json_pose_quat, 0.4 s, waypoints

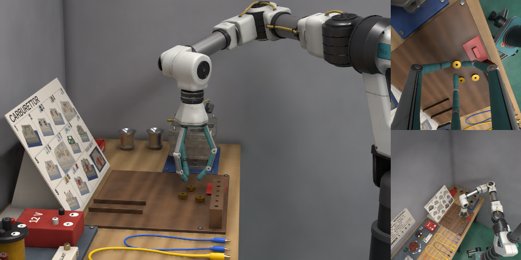R 310 -449 43, 0 0 -100, 8 100 0, 33, tips 0 -23 200, 20 11 200, -20 11 200. Base. Camera 1109 967 644, -48 -83 -28, -87 49 2
{"arm": {"position": [0.310, -0.449, 0.043], "rotation": [0.000, 0.042, 0.999, -0.002], "gripper": 0.033, "thumb": [0.000, -0.023, 0.200], "index": [0.020, 0.011, 0.200], "middle": [-0.020, 0.011, 0.200]}, "base": [0.000, 0.000, 0.000]}

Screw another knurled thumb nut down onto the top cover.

{"arm": {"position": [0.309, -0.447, 0.020], "rotation": [0.003, 0.038, 0.999, -0.001], "index": [0.021, 0.011, 0.200]}}
